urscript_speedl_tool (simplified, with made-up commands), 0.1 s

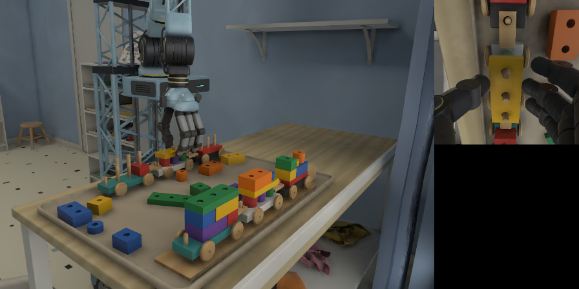R -115 268 977, -2 100 -1, 77 1 -64, 40, tips 0 -34 178, 30 38 178, 0 30 178, -30 38 178. Base. Camera 357, 1 26 97, 100 -2 0

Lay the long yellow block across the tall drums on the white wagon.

speedl(in_tool([0.006, 0.003, -0.008, 0.00, 0.00, 0.00]), a=5)
rq_move(181)
set_thumb([0.000, -0.023, 0.000])
set_index([0.000, 0.026, 0.000])
set_middle([0.000, 0.031, 0.005])
set_ring([0.000, 0.026, 0.000])
set_base([0.000, 0.000, 0.00])
